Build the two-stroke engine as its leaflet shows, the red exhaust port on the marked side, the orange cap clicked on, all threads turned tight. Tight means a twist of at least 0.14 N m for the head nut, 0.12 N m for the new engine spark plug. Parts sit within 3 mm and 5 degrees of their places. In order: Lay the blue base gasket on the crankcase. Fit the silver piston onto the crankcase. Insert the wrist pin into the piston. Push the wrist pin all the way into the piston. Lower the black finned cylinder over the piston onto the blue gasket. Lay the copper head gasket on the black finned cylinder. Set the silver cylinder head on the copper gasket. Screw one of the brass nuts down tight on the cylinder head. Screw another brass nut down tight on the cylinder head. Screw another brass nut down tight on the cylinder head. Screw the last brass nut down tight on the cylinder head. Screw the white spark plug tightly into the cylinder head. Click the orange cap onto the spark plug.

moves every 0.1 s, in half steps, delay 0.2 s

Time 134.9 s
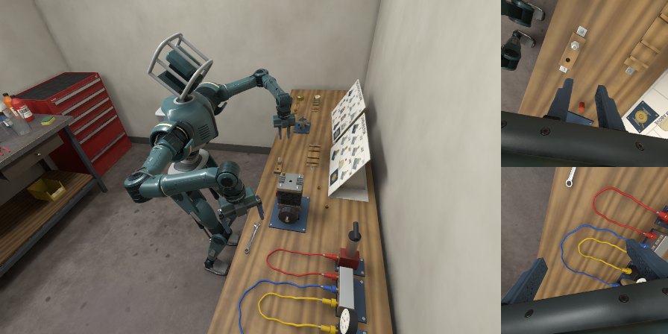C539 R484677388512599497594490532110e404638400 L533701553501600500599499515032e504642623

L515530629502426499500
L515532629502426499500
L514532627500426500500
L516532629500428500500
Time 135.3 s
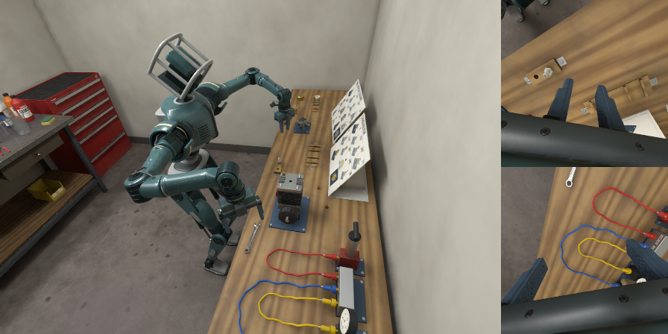C539 R484677388512599497594490532110e404638400 L535706578501600500580499560032e494644638

L517534630500428500500
L516536629500426500500
L513536625500426500500
L514536627500428500500
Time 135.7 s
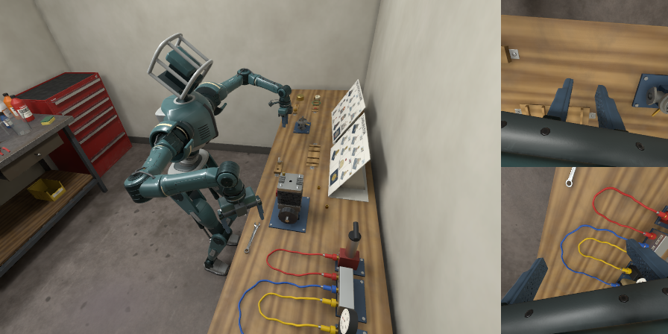C539 R484677388512599497594490532110e404638400 L539715610500600500529500596032e477649652

L516538629500428500500
L516542627500428500500
L515544623500430500500
L514546621500430500500e510504497
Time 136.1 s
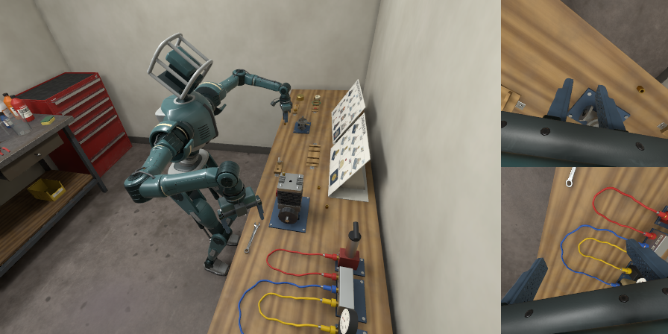C539 R484677388512599497594490532110e404638400 L542723637500600500474500597032e471651656

L514548613502436499500e520502490
L513548596502446499500
L510544572500458500500
L505534546502474499500
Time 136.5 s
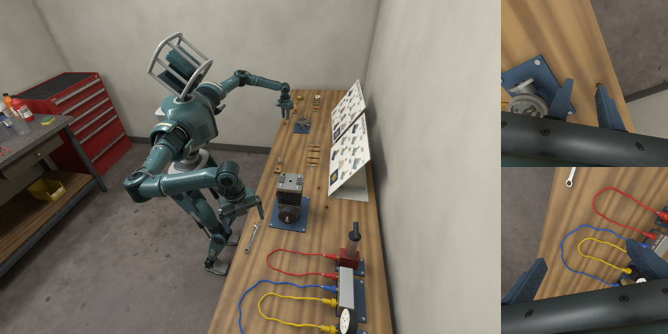C539 R484677389512599497594490532110e404637400 L545733660500600500436500577032e473652655

L503522526502486499500
hold
L501502502
hold
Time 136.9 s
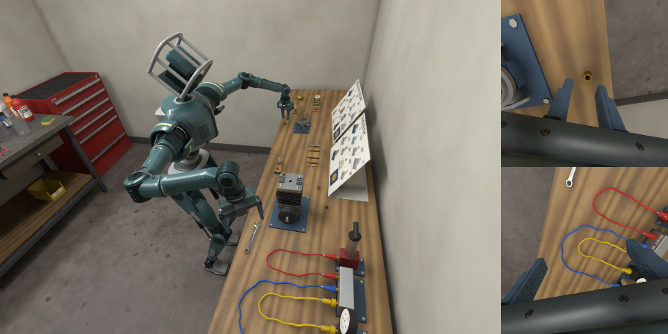C539 R484677388512599497594490532110e404637400 L546739669500600500423500564032e478655652

hold
L499504498
L498506499
L494512500500498500500
L492520502
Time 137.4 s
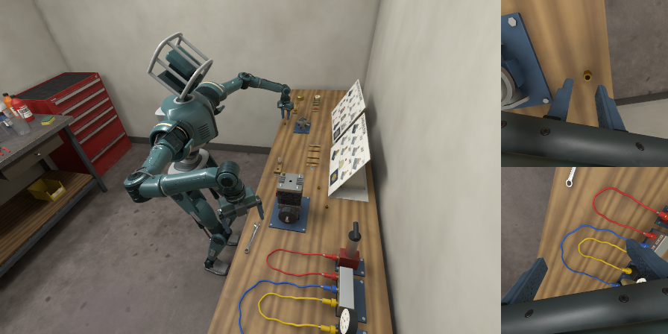C539 R484677388512599497594490532110e404637400 L546739669500600500423500564032e478655651

L496530501
L498536501501500502500
L500530500
L500520500
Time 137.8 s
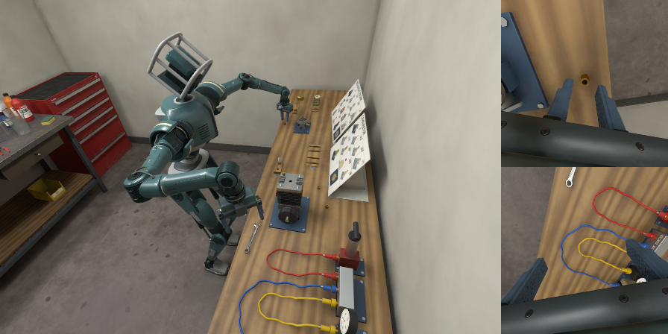C539 R484677388512599497594490532110e404637400 L544745669500600500422500563032e480658650

hold
hold
L501500502502500499468
hold
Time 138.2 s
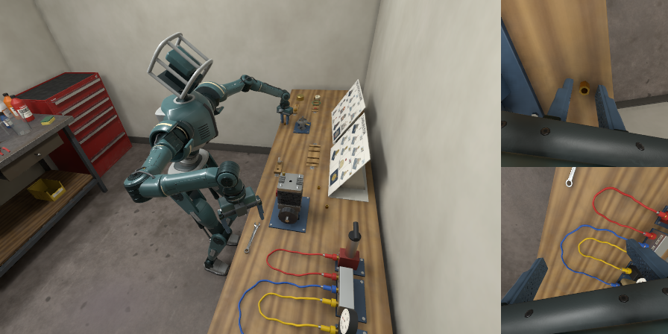C539 R484677388512599497594490532110e404637400 L544748669499600500422499563032e481659649

hold
hold
hold
hold
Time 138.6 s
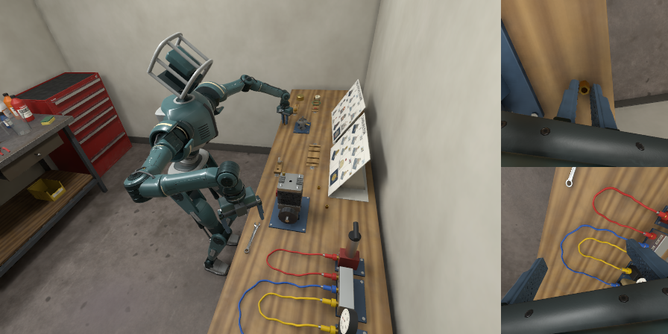C539 R484677388512599497594490532110e404637400 L544748669499600501422499563013e481659649

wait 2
L500494500
L499484498
L499468488
L495452474
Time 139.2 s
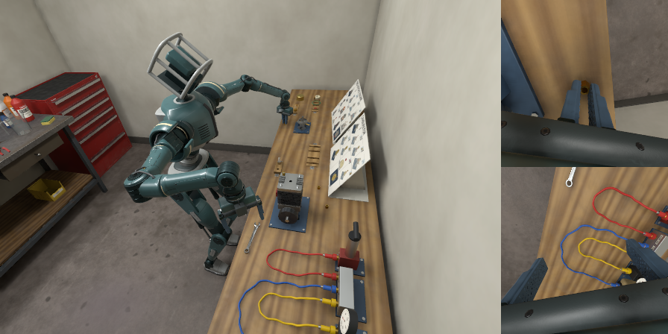C539 R484677388512599497594490532110e404637400 L544748669499600501422499563012e480659650

L490436451498498501500
L487428427
L483426405498498501500
L480430389500498500500
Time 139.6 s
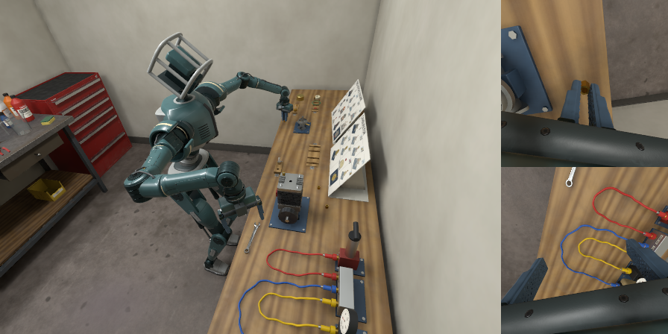C539 R484677388512599497594490532110e404637400 L543738663500600501422499563012e475654654

L479436383501496502500
L478442381
L477446378498498501500
L479448377498498501500
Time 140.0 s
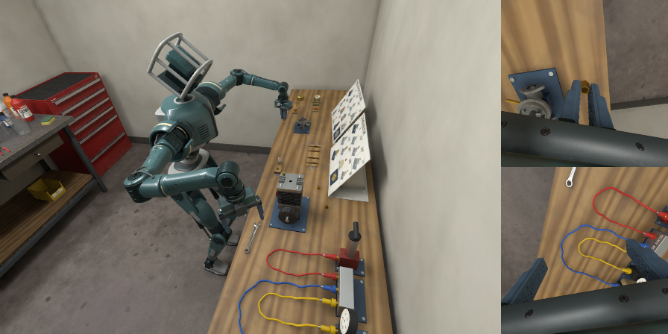C539 R484677388512599497594490532110e404637400 L539721637500600502420499561012e468650657

Re498500501 L478450375499496502500e534486482
L478454373e543482475
L478454373498498501500e551480468
L476456376498496501500e557478460
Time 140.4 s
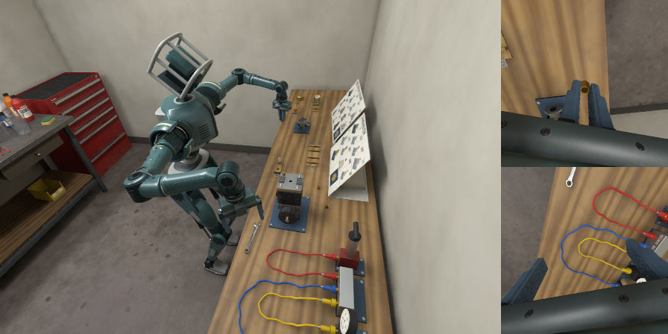C539 R484677389512599497594490532110e404637400 L535711614500600501419499559012e472649655

L476458376
L476460376500498500500
L477460371500496500500
L477462371
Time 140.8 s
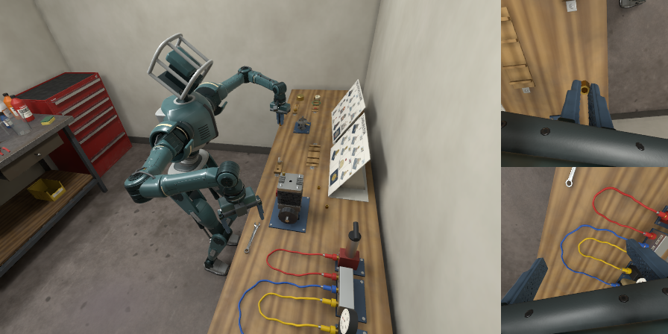C539 R484677388512599497594490532110e404638400 L530701587500600501418500557012e485644647

L478464373498496501500e564468411
L478464373e558464400
L478466373500496500500
L478470373
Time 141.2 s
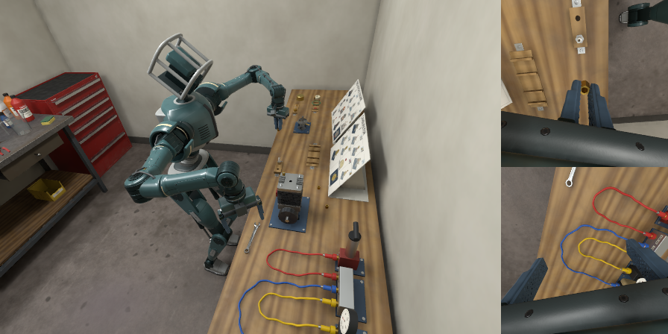C539 R484677388512599497594490532110e404638400 L525693559500600502417499555012e500638629

L477472369498498501500
L477472369498496501500e523476377
L478478373e511478380
L479486379499498498500e502486385
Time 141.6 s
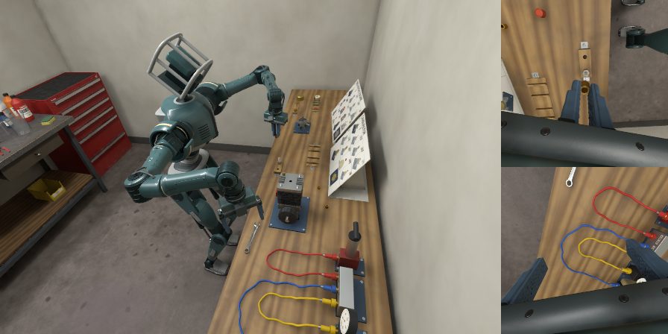C539 R484677388512599497594490532110e404638400 L520686531500600502415499553012e510632605

L483496397499498498500e496494399
L487506418
L491510446
L496510472
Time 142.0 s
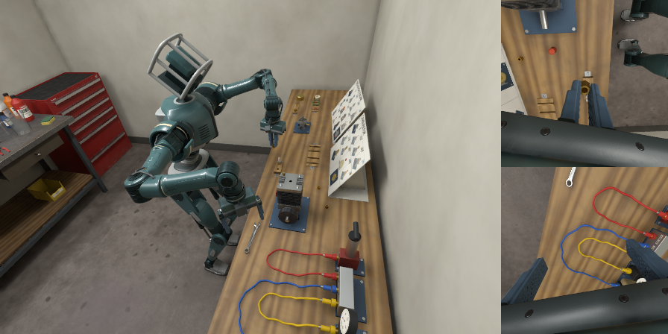C539 R484677388512599497594490532110e404638400 L515683505500600502414499551012e510629579

L499506490498498501500
hold
hold
hold
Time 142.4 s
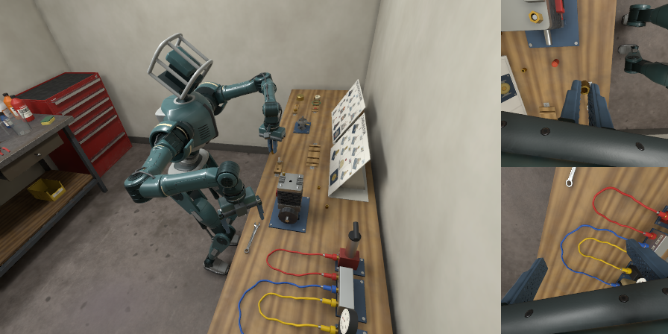C539 R484677388512599497594490532110e404638400 L513684497500600501414500551012e510630572

B503496500
B508491500
B513485500
B518479500
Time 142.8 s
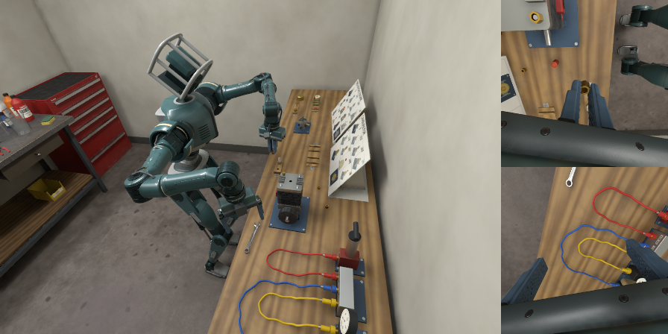C539 R484677388512599497594490532110e405638399 L514684497500600501414500550012e510630571

B522474500
B526470500
B528467500
B529466500
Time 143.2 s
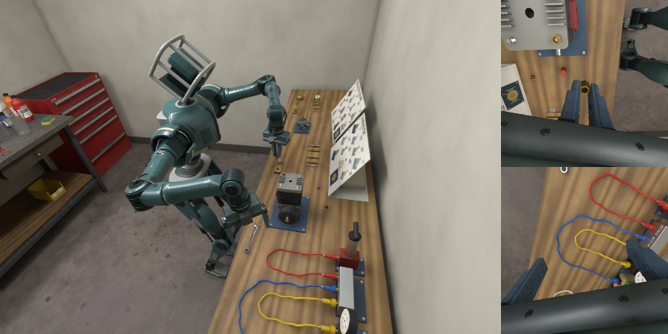C539 R488677378512599497594490532110e409638389 L518684486500600501414500550012e515630561

B529466500
L500500500 B529466500
B527468500
B524472500
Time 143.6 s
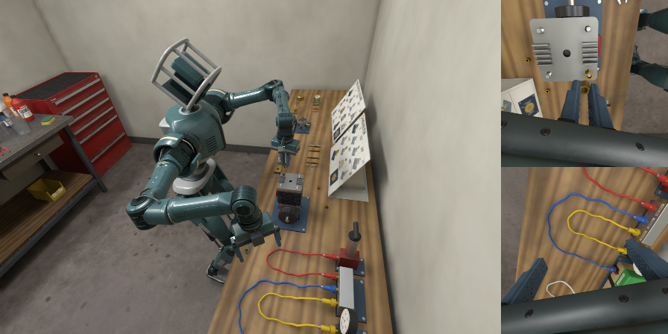C539 R496677360512599497594490532110e417638371 L526684469500600501414499550012e523630543

B521476500
B517481500
B511487500
B505493500
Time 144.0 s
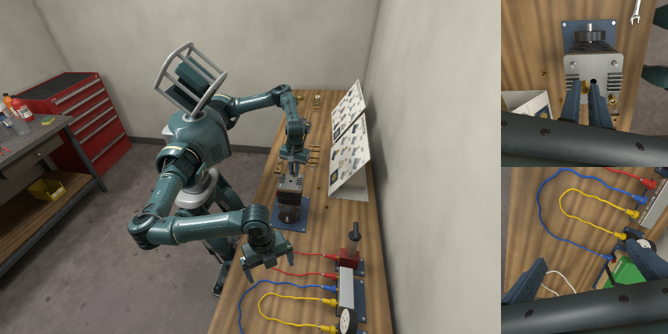C539 R503677345512599497594490532110e424638356 L533684453500600501414499550012e530630528

hold
hold
hold
hold
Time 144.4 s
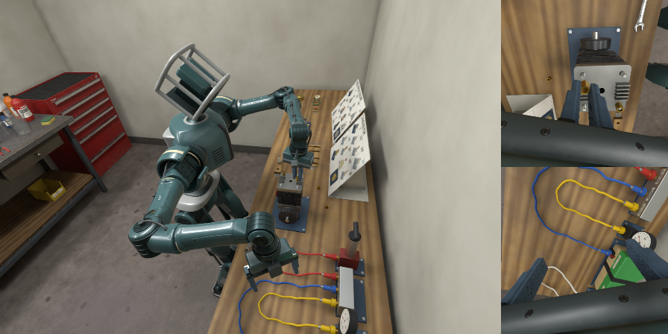C539 R505677340512599497594490532110e426638352 L535685449500600501414499550012e531630523

hold
L500508500
L502516501
L505524503
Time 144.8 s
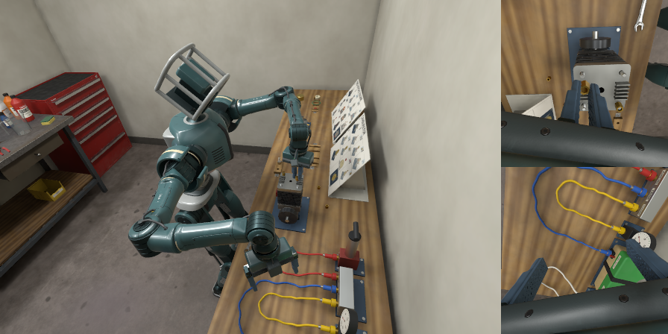C539 R505677340512599497594490532110e426638352 L535685449500600501414500550012e531631524

L505528503
L503528503
L502526501
L502520499
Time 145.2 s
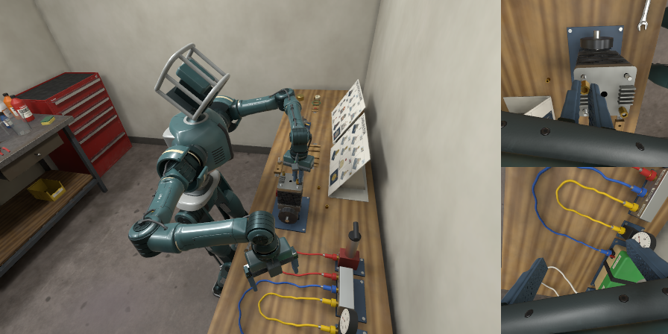C539 R505677340512599497594490532110e426638352 L536690449500600501414499550012e532633524

L500514500
L500512500
L500514500
L500512500
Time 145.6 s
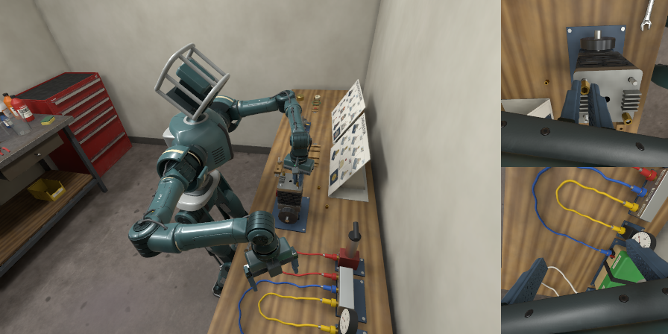C539 R505677340512599497594490532110e426638352 L536694450500600501414499550012e533635524

L500508500
hold
hold
L502504499500546500500
L502504499500592500500e501504502
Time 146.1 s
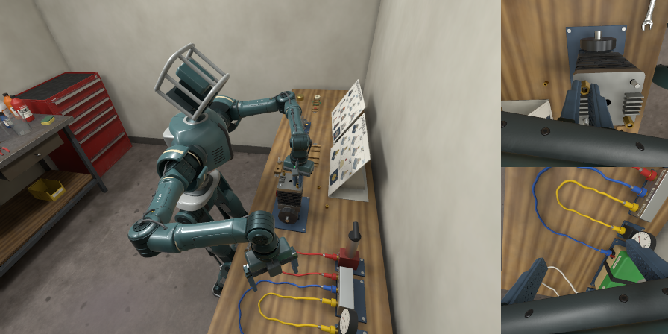C539 R505677340512599497594490532110e426638352 L536696450500600501414499550012e533636524

L502504499498610501500
L502504499498612501500
L502504499500614500500
L502504499500612500500e501504502
